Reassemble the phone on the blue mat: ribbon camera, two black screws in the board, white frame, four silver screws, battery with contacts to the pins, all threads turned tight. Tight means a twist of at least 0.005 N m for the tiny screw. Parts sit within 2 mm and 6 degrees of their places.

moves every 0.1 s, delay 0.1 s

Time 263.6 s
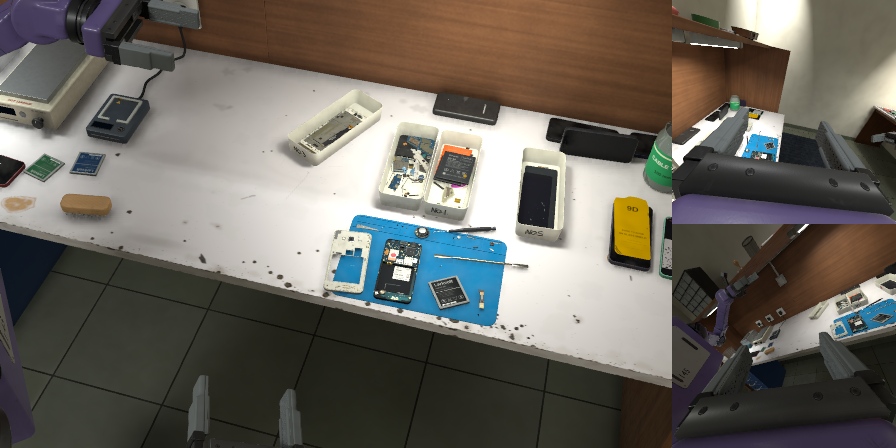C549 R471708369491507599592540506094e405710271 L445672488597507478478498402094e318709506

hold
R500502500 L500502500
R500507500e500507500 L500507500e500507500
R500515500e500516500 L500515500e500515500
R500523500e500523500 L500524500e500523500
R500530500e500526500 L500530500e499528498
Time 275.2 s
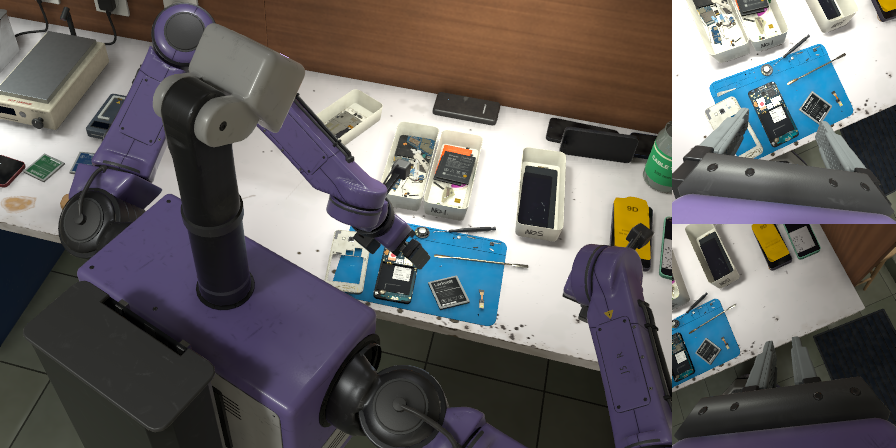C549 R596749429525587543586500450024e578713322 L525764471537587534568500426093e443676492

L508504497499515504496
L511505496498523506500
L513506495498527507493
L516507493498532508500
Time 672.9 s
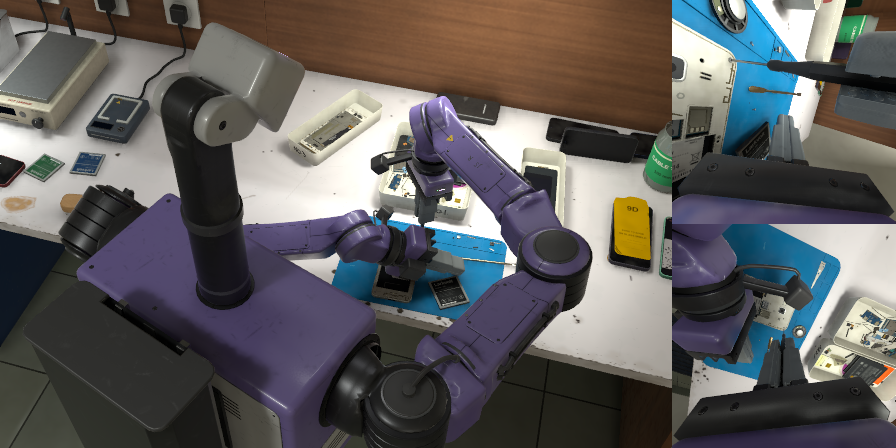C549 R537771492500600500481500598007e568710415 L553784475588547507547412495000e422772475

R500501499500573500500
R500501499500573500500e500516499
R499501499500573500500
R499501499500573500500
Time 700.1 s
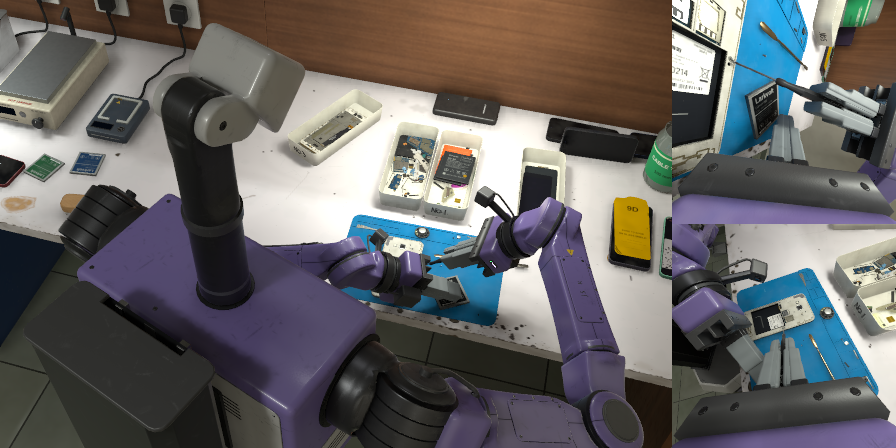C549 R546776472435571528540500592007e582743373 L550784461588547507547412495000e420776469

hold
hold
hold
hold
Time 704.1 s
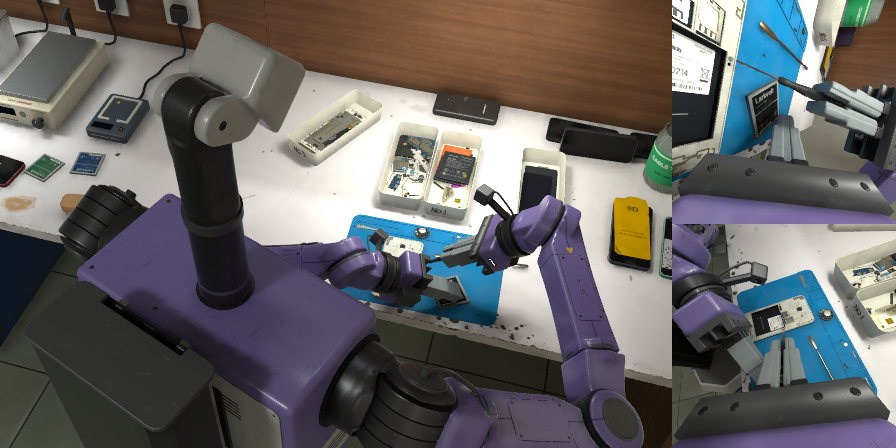C549 R546775473435571528540500592007e582743374 L550784461588547507547412495000e420776469

hold
hold
hold
R497497501505489490500
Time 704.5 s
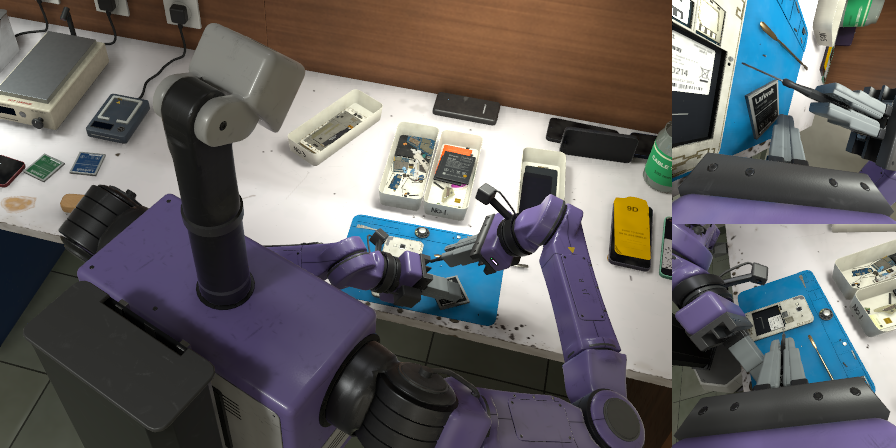C549 R546774473435571528540500592007e582743373 L550784461588547507547412495000e420776469

R494494503511479480500
R490491505514470472500e503483522
R489492505513467471500e502480525
R489492505511465472500
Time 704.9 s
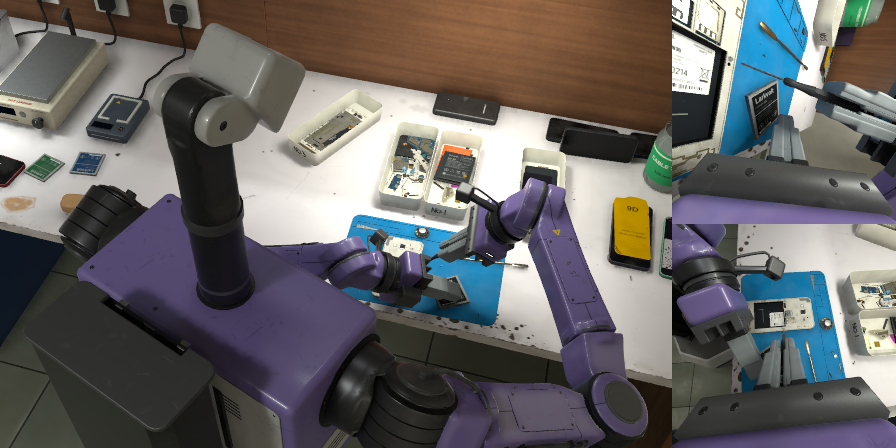C549 R544772474446581523514482597007e583739377 L550785461588547507547412495000e420776469

R489493505510464473500
R488494506507463474500
R488495506505462474500
R488495506502461475500
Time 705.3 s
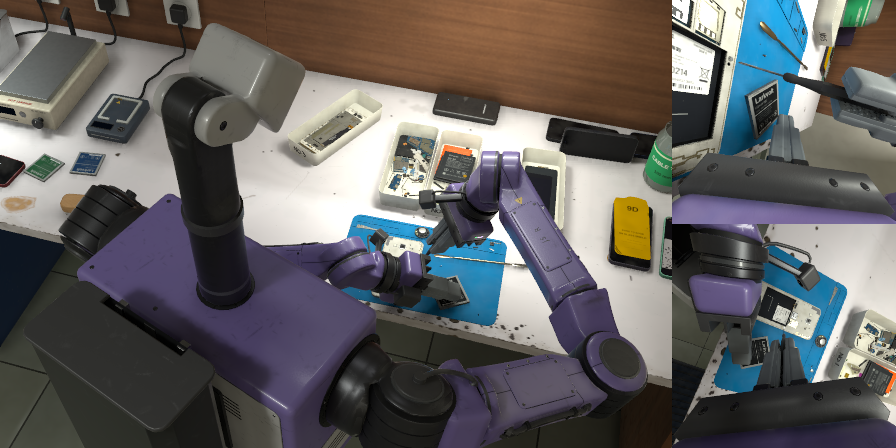C549 R540770475467594513464475590007e583730387 L550784461588547507547412495000e420776469

R488496506500461477500
R487497506498460478500e484471536
R487498506496462480500
R491498504497473486500
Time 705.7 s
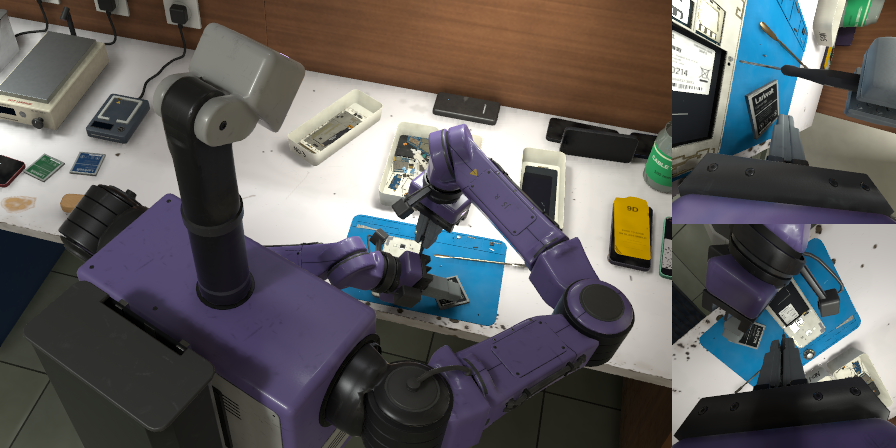C549 R535769478491600503421491561007e580719400 L550784461588547507547412495000e420776469

hold
R499500500
hold
hold
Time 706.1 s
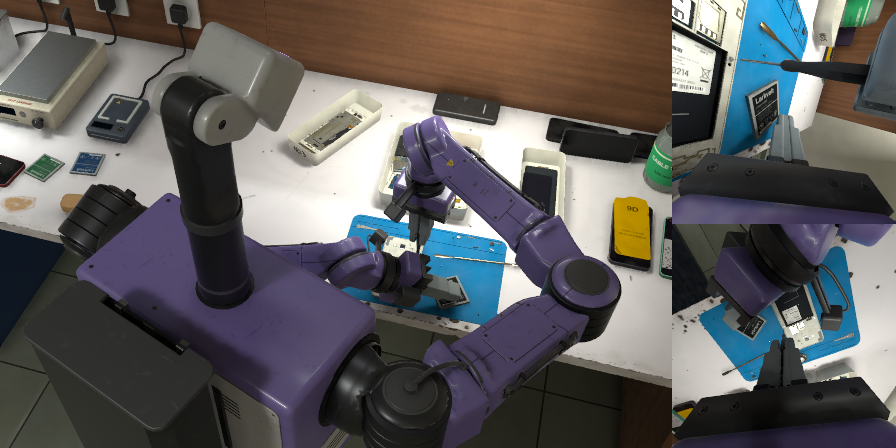C549 R534769478500600500411500546007e576714406 L550784461588547507547412495000e420775469

hold
R499501500500489500500
R499502500500480500500
R500502500500481500500
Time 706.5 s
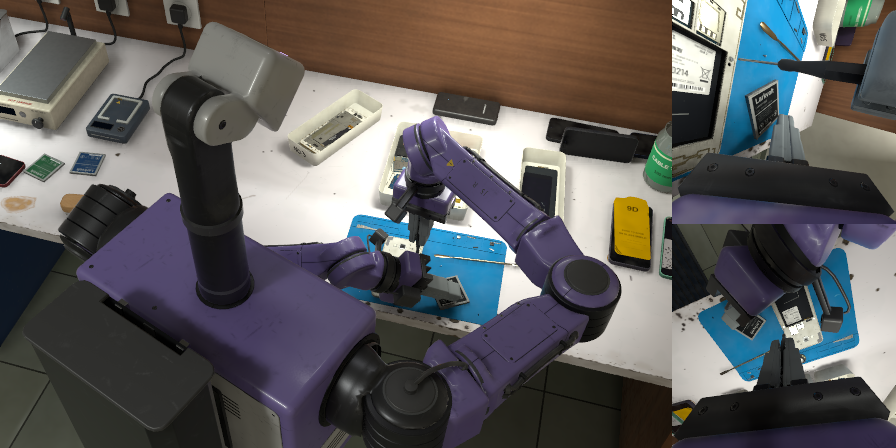C549 R534769478500600500409500541007e576714406 L550784461588547507547412495000e420775469

R500502500
R500503500
R500503500499504500500
R500503500499524500500
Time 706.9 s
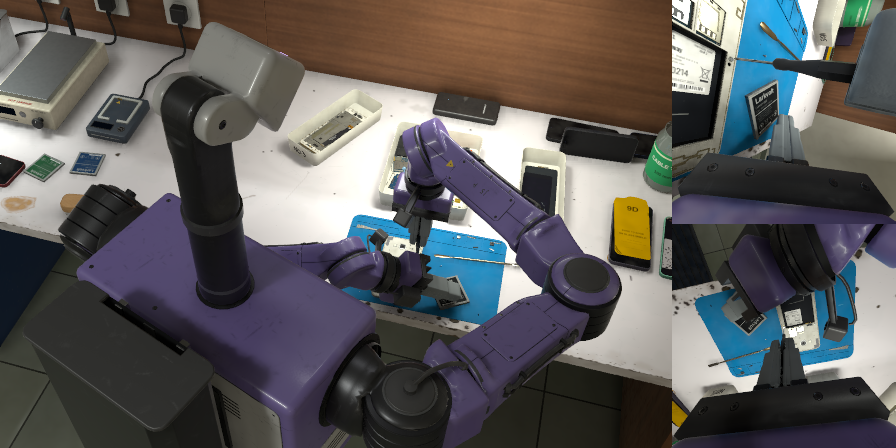C549 R534770479500600500404500529007e576713406 L550784461588547507547412495000e420775469

R500502499500548500500e500513499
R500501499500565500500
R500501499500571500500
R501501499500572500500e498518500
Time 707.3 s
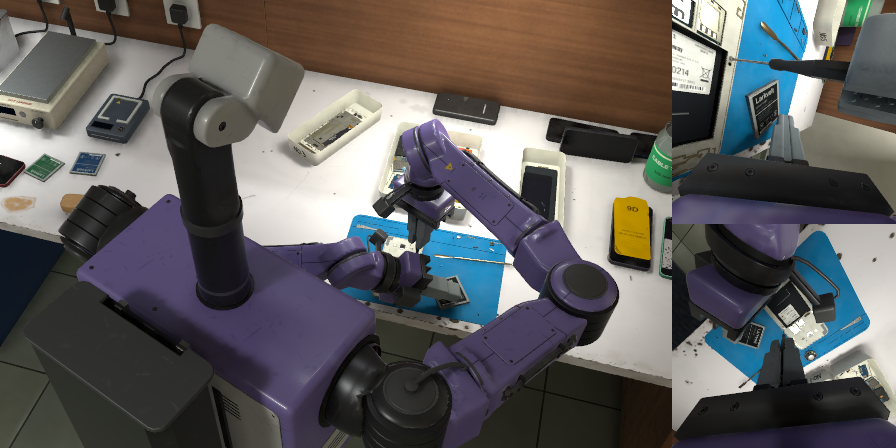C549 R534770478500600500434500575007e576716406 L550784461588547507547412495000e421776469

R500501499500573500500
R500501499500573500500
R500501499500573500500e497520499
R500501499500572500500
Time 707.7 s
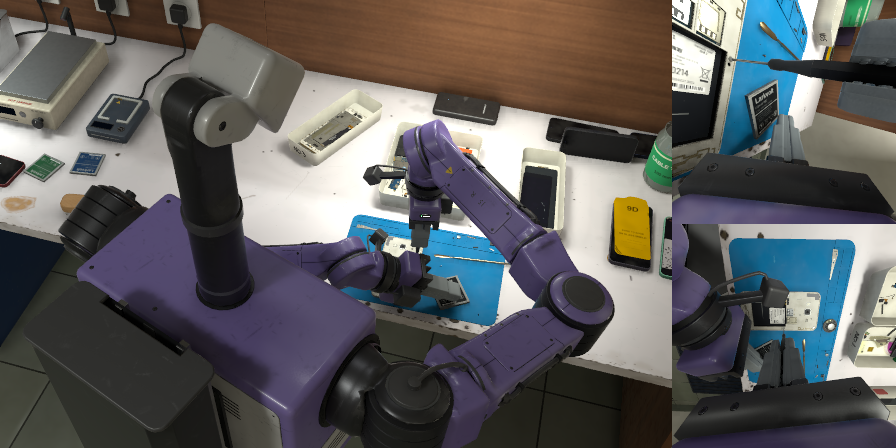C549 R534770478500600500516500599007e575722406 L550784461588547507547412495000e421776469

R499501499500572500500
R499501499500573500500
R499501499500573500500e493521500
R499501500500573500500
